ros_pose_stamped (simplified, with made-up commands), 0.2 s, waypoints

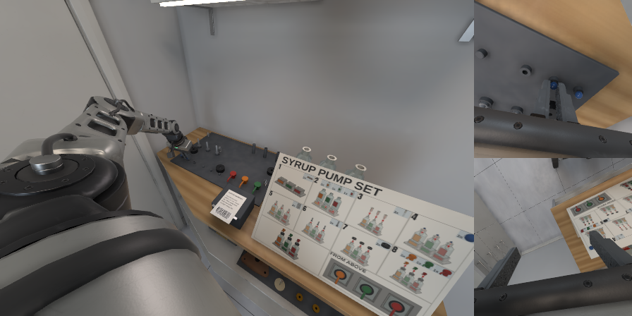R 371 -284 432, 0 0 -100, 0 100 0, 110. L 376 690 30, 27 12 -96, -42 91 0, 10. Base. Head 44 40. Camera 101 60 548, 55 54 -64, 70 -71 0
right_pose: {position: {x: 0.3708, y: -0.2837, z: 0.4323}, orientation: {x: 0.001, y: 1.000, z: 0.000, w: 0.000}}
right_gripper: {position: 0.1100}
left_pose: {position: {x: 0.3760, y: 0.6898, z: 0.0304}, orientation: {x: -0.212, y: 0.966, z: 0.031, w: 0.145}}
left_gripper: {position: 0.0105}
base: {forward: 0.0000, left: 0.0000, turn_left: 0.000}
head: {pan: 0.776, tilt: 0.690}

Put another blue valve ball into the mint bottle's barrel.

left_pose: {position: {x: 0.3760, y: 0.6884, z: 0.0434}, orientation: {x: -0.212, y: 0.966, z: 0.031, w: 0.145}}
left_gripper: {position: 0.0078}
head: {pan: 0.773, tilt: 0.690}
